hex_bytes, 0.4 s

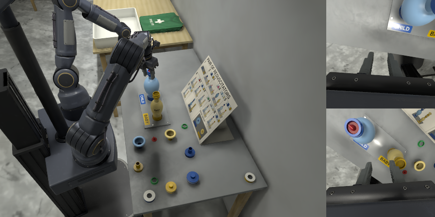R -81 754 970, 8 99 11, 82 0 -58, 39. L -215 816 1138, 0 100 0, 29 0 -96, 31. Base. Camera 1749, -1 72 70, 100 1 0

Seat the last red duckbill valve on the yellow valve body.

4889E993C8B39D14ECA63821BEE8CF80880479FB81800800800
